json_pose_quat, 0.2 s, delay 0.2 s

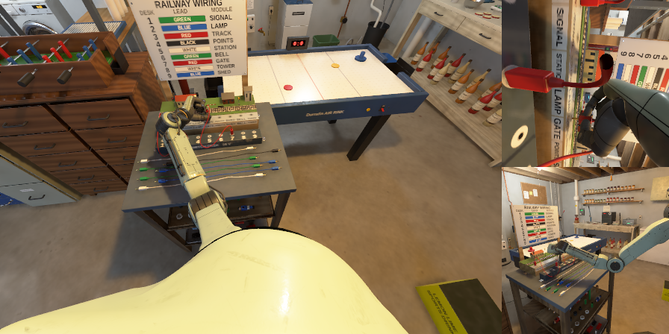R 775 355 91, 61 -61 -51, 76 64 14, 0, tips 21 42 128, 25 68 131, 8 54 75, -13 52 67. Base. Camera 100 15 668, 57 12 -81, 20 -98 0
{"arm": {"position": [0.775, 0.355, 0.091], "rotation": [0.471, 0.398, 0.773, -0.151], "gripper": 0.000, "thumb": [0.021, 0.042, 0.128], "index": [0.025, 0.068, 0.131], "middle": [0.008, 0.054, 0.075], "ring": [-0.013, 0.052, 0.067]}, "base": [0.000, 0.000, 0.000]}

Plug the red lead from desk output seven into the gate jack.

{"arm": {"position": [0.775, 0.353, 0.098], "rotation": [0.470, 0.397, 0.773, -0.153], "thumb": [0.024, 0.061, 0.118], "index": [0.029, 0.048, 0.119], "middle": [0.008, 0.055, 0.075], "ring": [-0.014, 0.052, 0.067]}}
